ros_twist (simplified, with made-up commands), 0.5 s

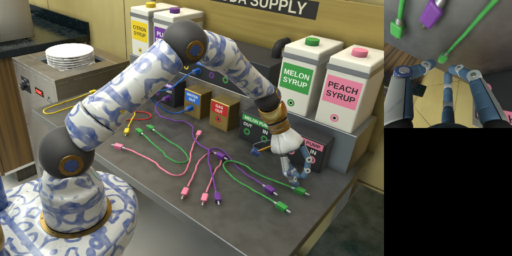R 600 -298 49, 12 -51 -85, 99 16 4, 21, tips 0 -36 147, 8 5 147, -8 5 147. Base. Camera -226 -591 648, 66 57 -49, 67 -74 4

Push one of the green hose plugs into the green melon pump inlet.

twist: {linear: {x: -0.002, y: -0.012, z: -0.054}, angular: {x: -0.01, y: 0.00, z: -0.07}}
gripper: {position: 0.021}
thumb: {thumb_x: 0.000, thumb_y: 0.000, thumb_z: 0.000}
index: {index_x: 0.000, index_y: 0.000, index_z: 0.000}
middle: {middle_x: 0.000, middle_y: 0.000, middle_z: 0.000}
cmd_vel: {linear: {x: 0.000, y: 0.000}, angular: {z: 0.000}}
